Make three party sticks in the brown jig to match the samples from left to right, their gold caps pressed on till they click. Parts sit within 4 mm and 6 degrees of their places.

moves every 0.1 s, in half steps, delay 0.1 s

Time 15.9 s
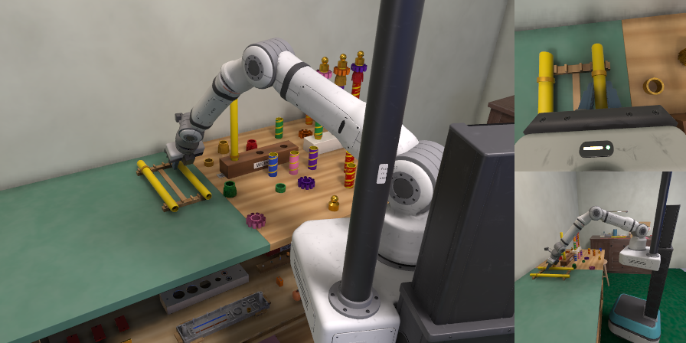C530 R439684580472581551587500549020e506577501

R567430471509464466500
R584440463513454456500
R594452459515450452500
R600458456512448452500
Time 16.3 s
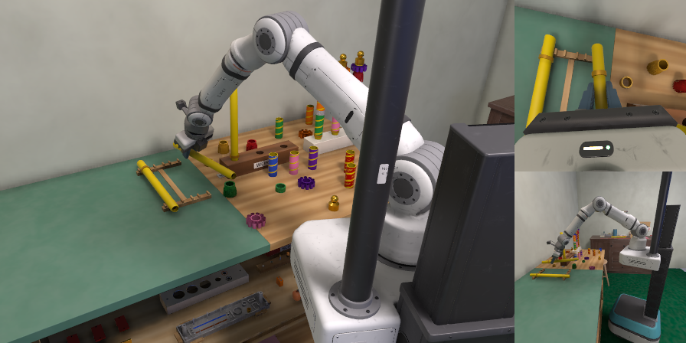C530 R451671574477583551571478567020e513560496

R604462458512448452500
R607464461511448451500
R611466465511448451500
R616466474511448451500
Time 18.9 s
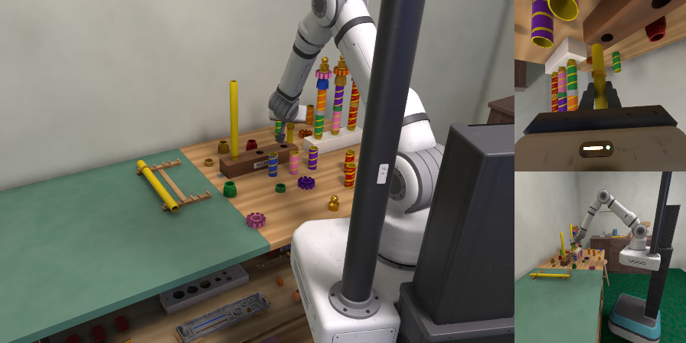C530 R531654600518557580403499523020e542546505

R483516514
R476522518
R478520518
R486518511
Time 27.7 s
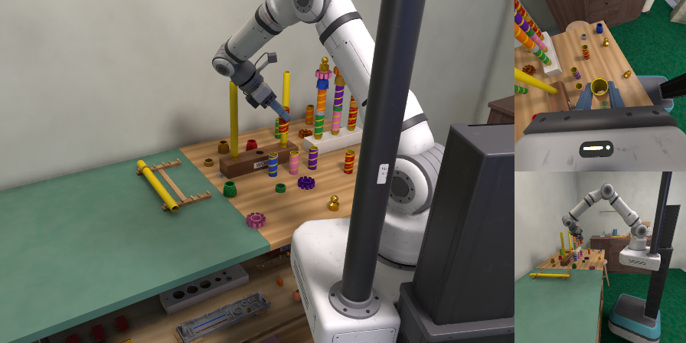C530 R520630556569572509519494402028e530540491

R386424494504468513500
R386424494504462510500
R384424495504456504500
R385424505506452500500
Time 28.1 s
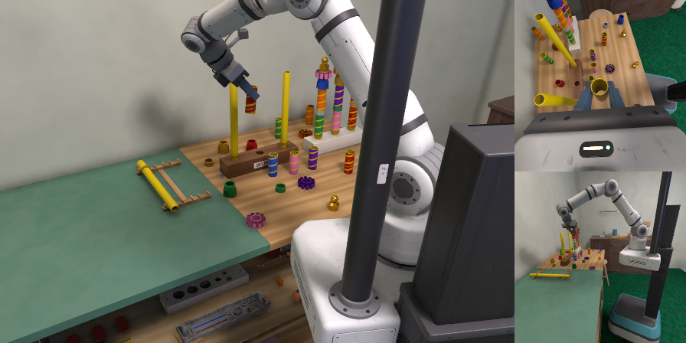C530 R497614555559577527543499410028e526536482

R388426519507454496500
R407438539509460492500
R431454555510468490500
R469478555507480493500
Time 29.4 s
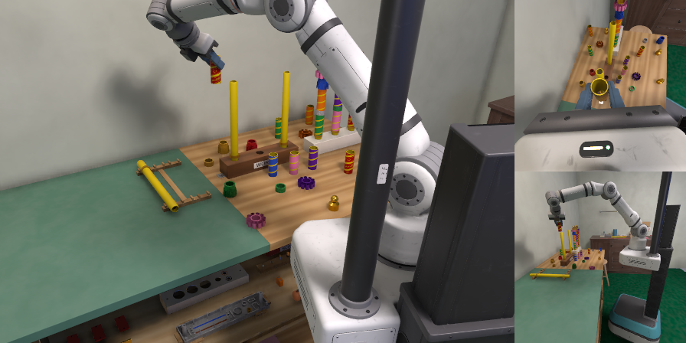C530 R474598567549570551572500431028e517542480

R514504514
R528506529
R539508540
R544508549
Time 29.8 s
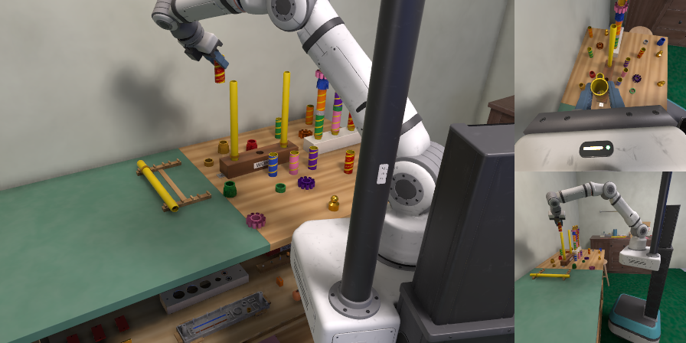C530 R478599571549570551572500431028e518542481

R543508547
R532506536
R521504522
R508508509
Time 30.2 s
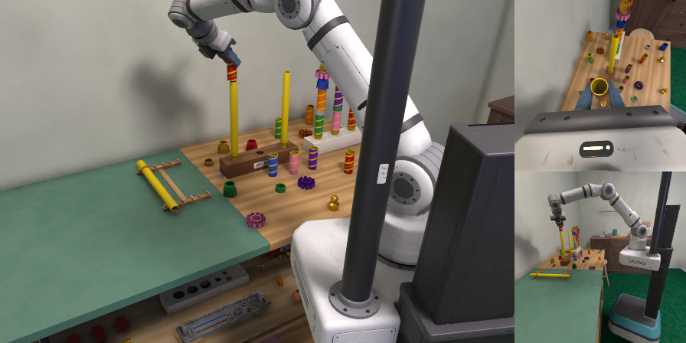C530 R486600579549571551572500431028e522542485

R503512503
R500518500
R500518500
hold
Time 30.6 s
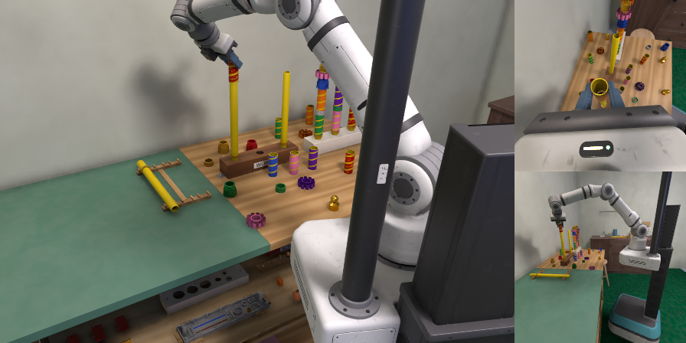C530 R486602580549570551572500431028e522542486

hold
R501502499
hold
R500506500
R500524500
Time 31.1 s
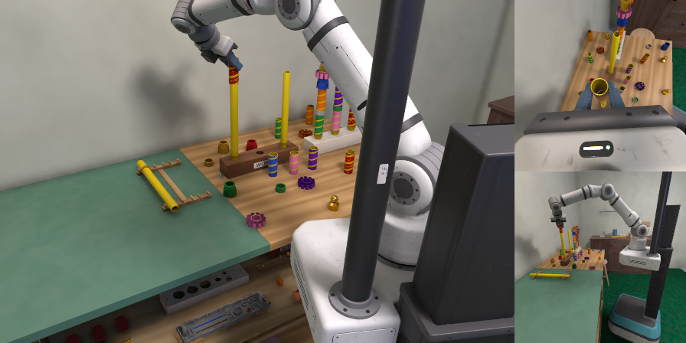C530 R486603580549570551572500431028e522542486

R500550500
R500580500
R499604499
R499616499
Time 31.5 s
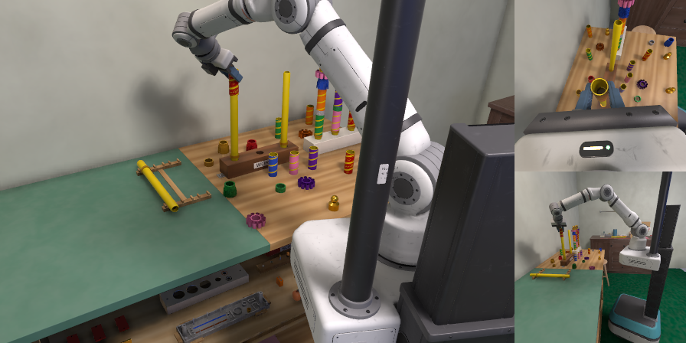C530 R486614580549570551572500431028e521544488

R500616500
R501616499501500501500
R501616499
R500616497
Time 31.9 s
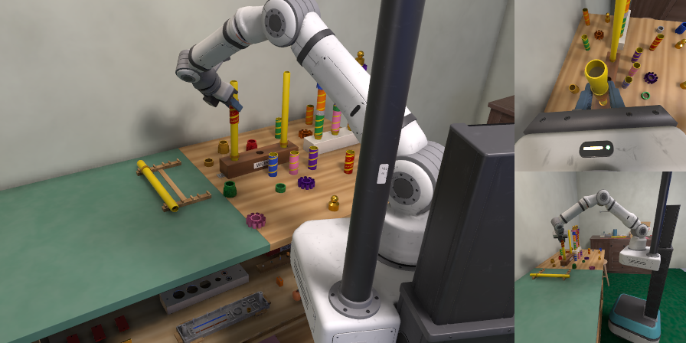C530 R486638580549570551572501430028e516552492

R499610499
R500594500
R500570500
R500540500
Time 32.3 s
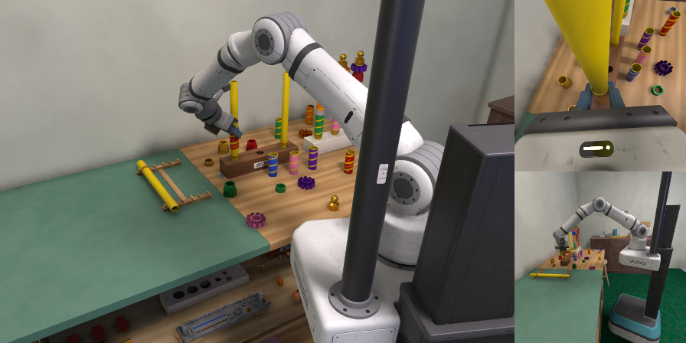C530 R486658580549570552572501430028e511563497

R500518500500500500519
R500504500
hold
hold
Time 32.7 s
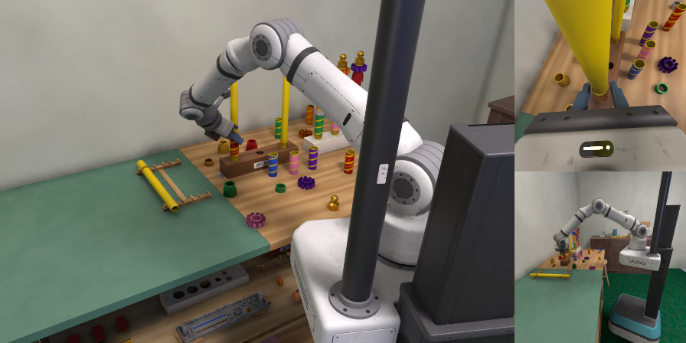C530 R486662580549570552572501430042e510566498

hold
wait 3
R490498490
R479494481500500500503
R452492474499496499500
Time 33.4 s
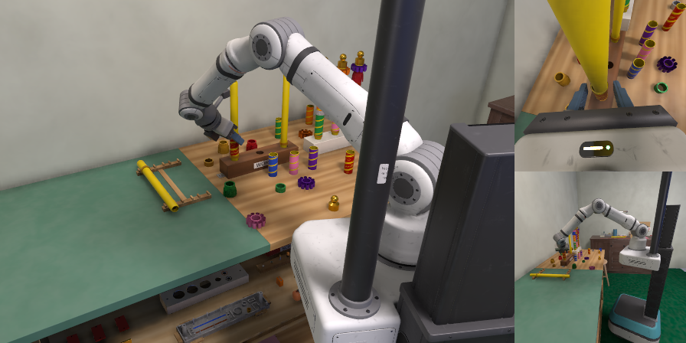C530 R485661579549570552572501430047e510566497

R427498479499490499500
R405524508499482499500
R400552538500478500500
R420574555500478500500
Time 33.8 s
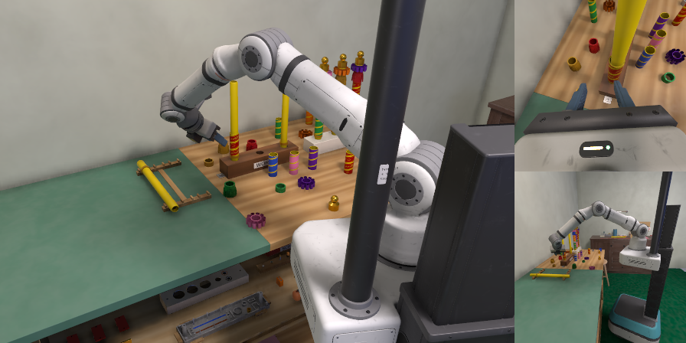C530 R470663578545570555577500437050e504571495

R447576551501482501500
R480562536
R497542523
R503522511
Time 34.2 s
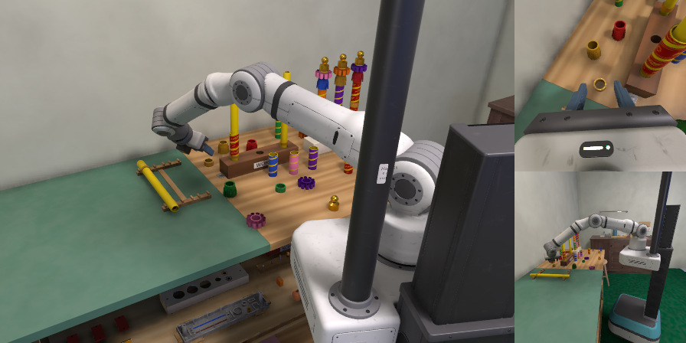C530 R460676587540570559583500444050e499590499

hold
R501502501
hold
hold
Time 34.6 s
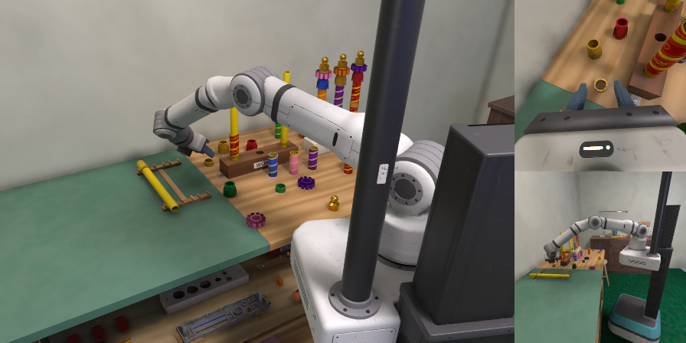C530 R461678588539570559583500445050e499593499

hold
R507518507
R511536514
R514546520
R511540517
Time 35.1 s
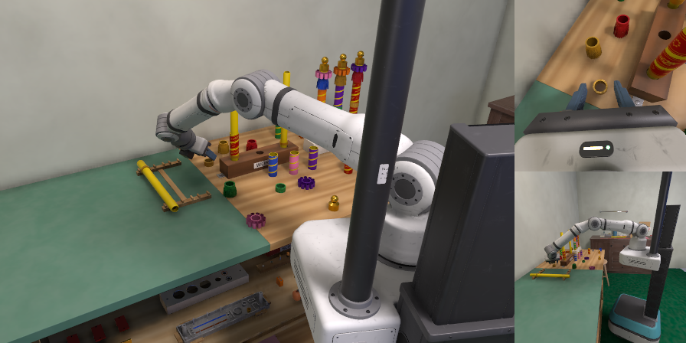C530 R462682590539570559583500445050e499595500

R510532513
R506524509500500500476
R504516504
hold
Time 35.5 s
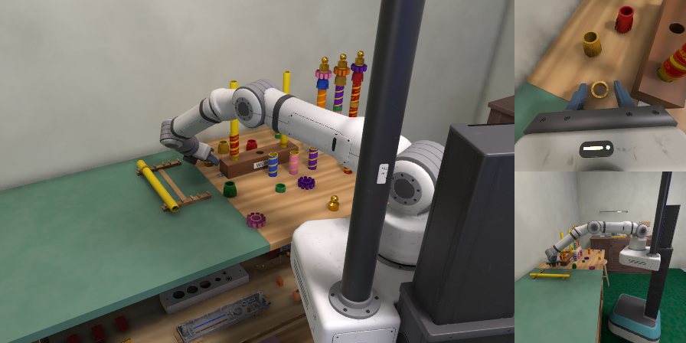C530 R464688592540570559583500444050e500602502

R501502501
hold
hold
hold
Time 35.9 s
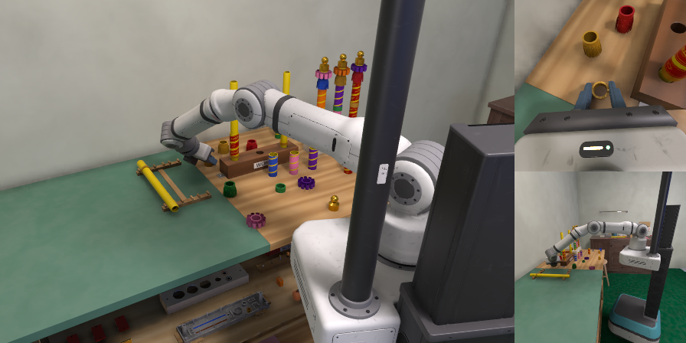C530 R464688593539570559583500445031e500602503

R500502500500500500494
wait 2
R500490500
R500472500
R501442496
R504416487499502499500
R506394472499506496500
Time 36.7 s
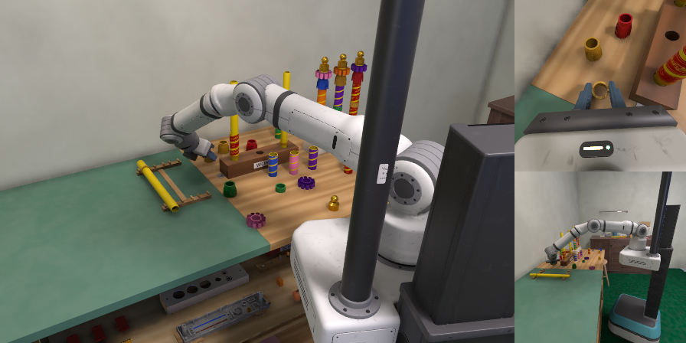C530 R464682593539570559583500445031e501597502

R508384459499508493500
R509380452497506494500
R511382451496504496500
R511382451496502501500
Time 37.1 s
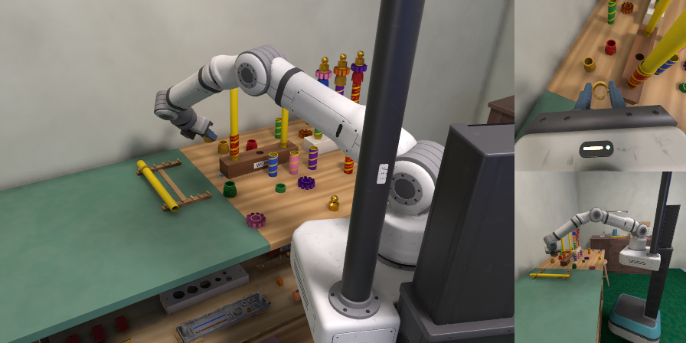C530 R466656584544570557581497441031e503572495

R507382449497500503500
R507380449497496503500
R512382449499494501500
R522384454501494501500
